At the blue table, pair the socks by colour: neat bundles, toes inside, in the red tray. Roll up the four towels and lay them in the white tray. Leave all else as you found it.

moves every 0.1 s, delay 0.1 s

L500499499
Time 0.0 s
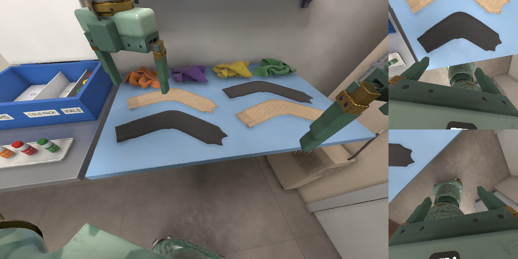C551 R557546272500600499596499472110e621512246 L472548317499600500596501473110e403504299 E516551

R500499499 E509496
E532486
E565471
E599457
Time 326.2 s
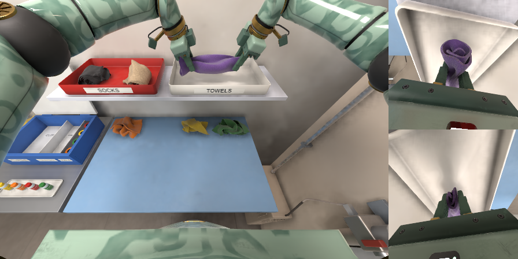C550 R542566382472592527500528404023e591528304 L501566382535590527500471596024e439523308 E500550

R499520513504500500500 L499520514504499500500
R500519518506500500500 L500520518506499500500
R500516523509500499500 L500516523509500500500
R500509525510500500500 L499509525510500500500
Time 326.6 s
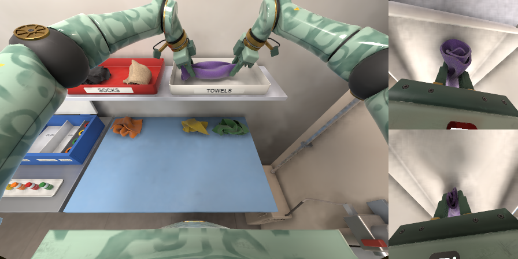C550 R542574389472590532501534406023e588534306 L501575389536588532499466594024e443529310 E500550

R500503524510500500500 L500502525510500500500
R500500524510500500500 L500499525510500500500
R500499523510500500500 L501499523510500500500
R500499515 L500499515
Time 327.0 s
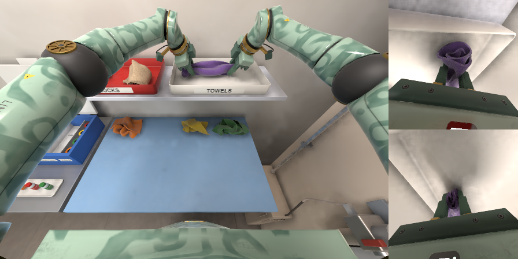C550 R542577398472586543501545411023e584538308 L501577398536583542500455589024e450534310 E500550

L500500506
hold
hold
hold
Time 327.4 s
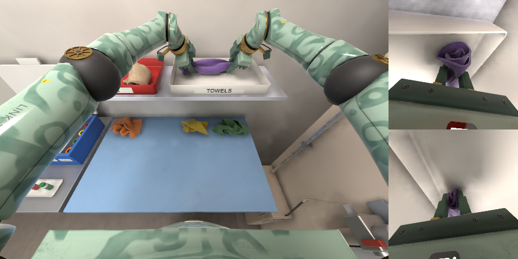C550 R542577403472583549501551414023e582538309 L501577403536580548500449586024e455536310 E500550

hold
hold
R500498500501500500512 L500497500501500500511
R500496501501500500524 L500495500501500500523
R500494501 L500494500500500500500
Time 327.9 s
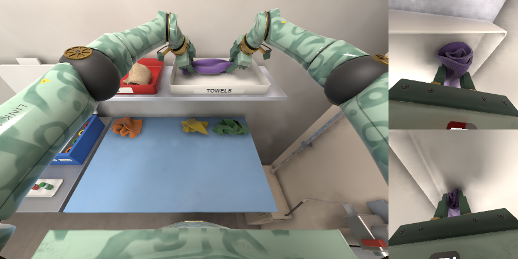C550 R542577403472583549501551414023e582538309 L501577403535580548500449586029e454536310 E500550

R500495501500500500511 L500496500500500500511
R500494501 L500495501
R499493500500500500507 L499493500500500500506
R499483495 L500483495
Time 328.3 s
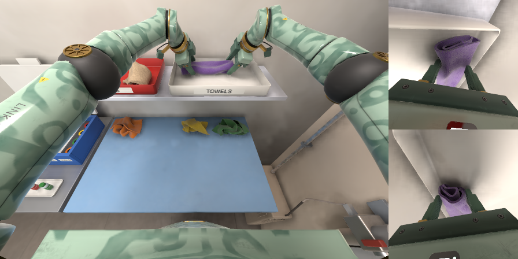C550 R542575404472582549501552414058e581537309 L501575404535580549500448586058e455535309 E500550

R500474491 L501474491
R500469488 L499469489
R500470488 L500470488
R500470489 L500471488
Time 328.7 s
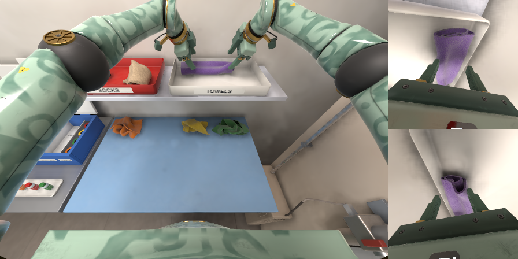C550 R542566401472582549501552414065e583532308 L501566401535580549500448586064e451529309 E500550

R500473488500500500497 L500473487499500500497
R500483477 L499483477
R500493465500500500496 L500494465500500500497
R500498458 L499499458
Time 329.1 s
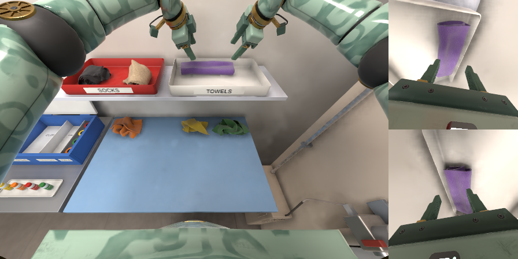C550 R542555395472582550501552414062e589527305 L501555395535580548500449586061e443521308 E500550

R500499460 L499500459
R500500475 L499501474
R500501491 L500501490
hold
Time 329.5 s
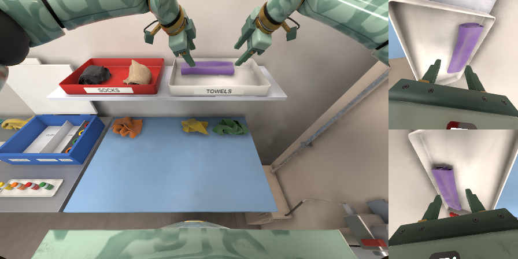C550 R543555381472582550500552415058e602526299 L501555381536580549499448585058e428516305 E500550

hold
hold
hold
R500499498 L501499499
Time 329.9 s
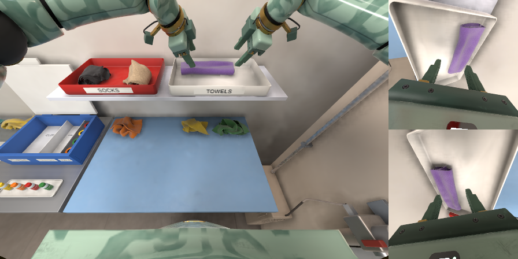C550 R542555380472582549501552414058e602527299 L501555380536580548499448586058e428516305 E500550

L501499500
hold
hold
hold
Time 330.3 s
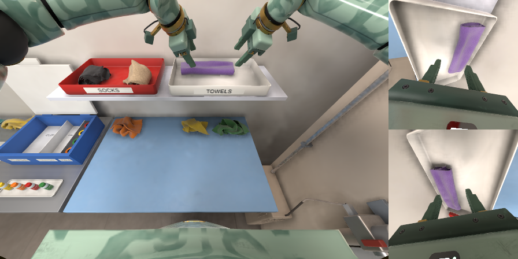C550 R542555380472582549501552414058e602526299 L501555380536580548500448586058e428516305 E500550

R499499494501495496500 L498500494498499498500
R500500490503489493497 L496500489496499495497
R500500488504487491500 L494500486496499493500
R500500487504487491497 L494500486496499493500
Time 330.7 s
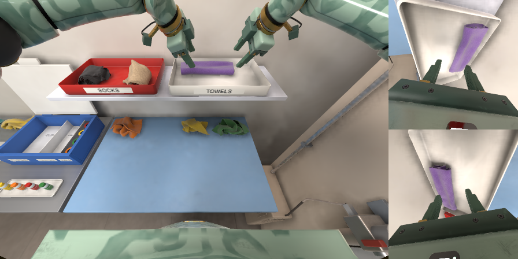C550 R542555377472583549513554417055e603526298 L500555377539580546496451587055e425516304 E500550

R500500487504487491500 L495500487496498493500
R500501488503487491500 L496500487495498493500
R500501488503487490500 L496500487495499493500
R500501487504487490500 L495500487495499493496
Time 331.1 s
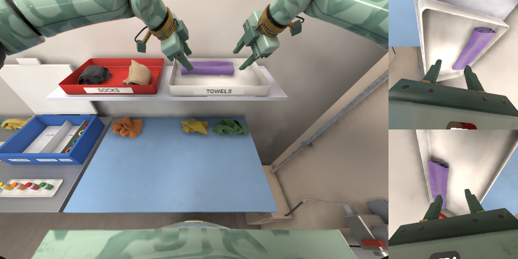C550 R542556372474584548535555424054e606525296 L498555372546578542489458590055e418518303 E500550

R500500487504486491500 L495500487496499494500
R501500488503486491496 L496501487496499494500
R501500488503487491500 L496500487495499493500
R500501488504487491500 L495500487495499493500
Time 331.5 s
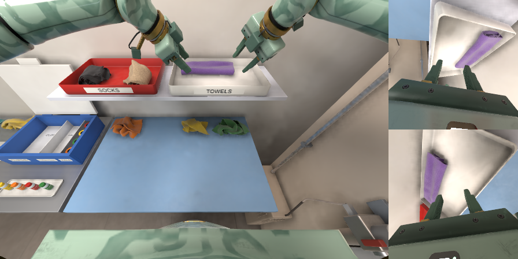C550 R543556367476584548557552437050e608523294 L496556366553576538484465592051e411521301 E500550

R500502490504486491500 L493501488495499493500
R501503492503485490500 L492501489494499494500
R502503493503485490500 L491502490493499494500
R503503493503485490500 L491502490493499493500
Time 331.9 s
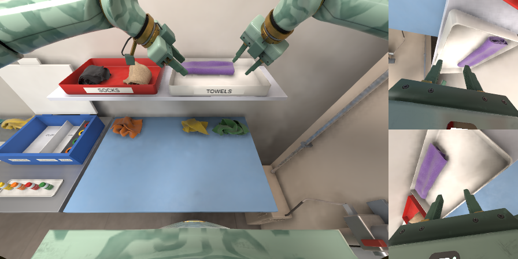C550 R543557364478585548576546454050e610522292 L493556362559573533479474594051e405524299 E500550

R503504493503485490500 L492502490494499493500
R502504493503485490500 L492501489494500494500
R501503492503485490500 L491501489493500494500
R502503493503485490500 L491501490493499493500
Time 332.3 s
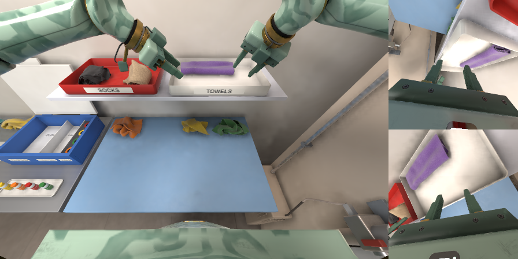C550 R544559361479586547590536474050e611521291 L490557357566570527476485596051e399529297 E500550

R502503493503485490500 L491502490493499493500
R502503493503485490500 L491501490494499494500
R503503493503485490500 L492502489494499494500
R503503493503485490500 L492501490494499493500
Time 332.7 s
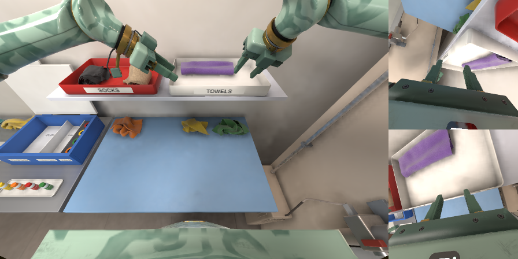C550 R545560358481586547597523497050e613520289 L486558353572566522473497596051e394533294 E500550

R502503493503485490500 L491501490493500493500
R501503493503485490500 L491501490493500494500
R502504493503485490500 L491501490493499494500
R502503494503486490500 L492501491494499494500
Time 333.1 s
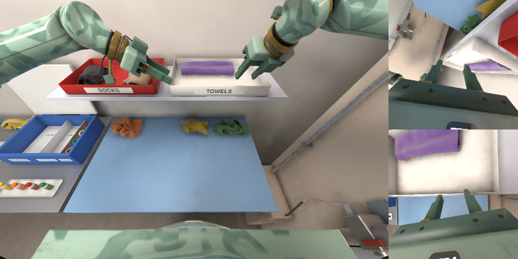C550 R546562356483587547598510517050e614519288 L483558350577561517472507596051e390537290 E500550

R502501496502491494500 L495501494
R501500498500497498500
hold
hold
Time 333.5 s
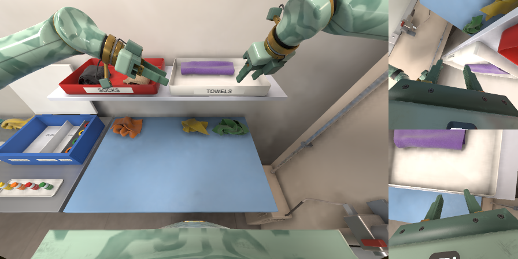C550 R547562354484587547595500531050e614518287 L480559347580558515472514595051e387539288 E500550

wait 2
R500500500
L499501500
R500500500
hold
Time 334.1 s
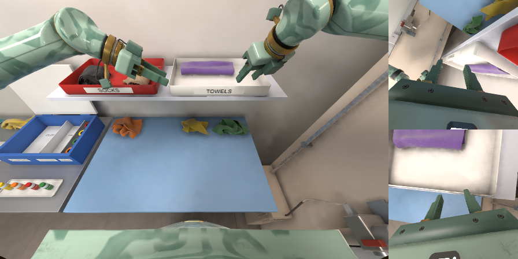C550 R547563354484587547595501531050e614518287 L480559347580558515472514595051e387539288 E500550

L500499499500500499500
hold
B499502500
B494507500
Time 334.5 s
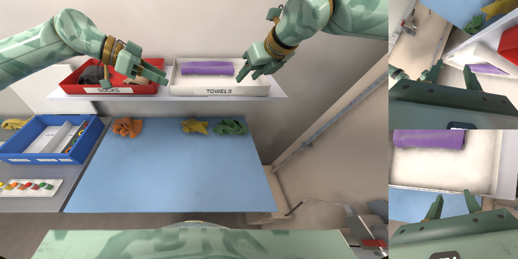C550 R546563354484587547595501531050e614518287 L480559347581557515472514595051e387539288 E500550

B487515500
L498499497500500500500 B481522500
B477528500
R498499498 B474532500
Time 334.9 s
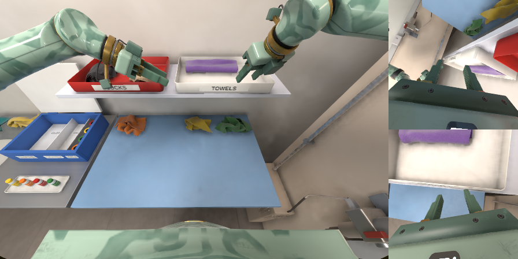C550 R546563354484587546595501531050e613518287 L480559347580558515472514595051e386539287 E500550

B473534500
B473533500
B475530500
B479525500
